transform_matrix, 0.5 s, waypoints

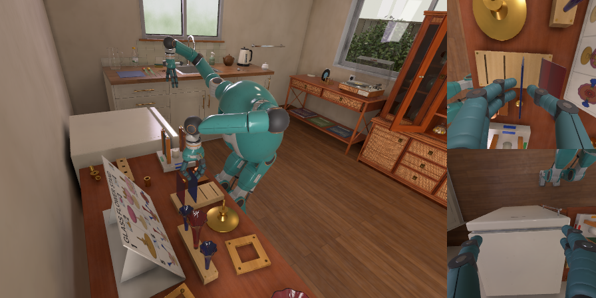R 324 -414 330, 0 0 -100, 0 100 0, 126, tips 0 -75 146, 12 74 147, -12 74 147. L 497 325 141, 0 0 -100, 100 0 0, 17, tips 0 18 146, 12 -16 146, -12 -16 147. Base. Camera 818 1030 737, -47 -72 -51, -86 51 8
right matrix: -1.000 0.001 0.002 0.324 0.001 1.000 0.002 -0.414 -0.002 0.002 -1.000 0.330; gripper: 0.126; thumb: 0.000 -0.075 0.146; index: 0.012 0.074 0.147; middle: -0.012 0.074 0.147
left matrix: 0.001 1.000 0.002 0.497 1.000 -0.001 -0.003 0.325 -0.003 0.002 -1.000 0.141; gripper: 0.017; thumb: 0.000 0.018 0.146; index: 0.012 -0.016 0.146; middle: -0.012 -0.016 0.147
base: 0.000 0.000 0.000

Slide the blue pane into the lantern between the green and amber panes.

right matrix: -1.000 0.001 0.000 0.323 0.001 1.000 0.000 -0.414 0.000 0.000 -1.000 0.330
left matrix: 0.002 1.000 -0.006 0.497 1.000 -0.002 -0.007 0.325 -0.007 -0.006 -1.000 0.139; gripper: 0.005; thumb: 0.000 0.012 0.146; index: 0.012 -0.012 0.147; middle: -0.012 -0.010 0.147
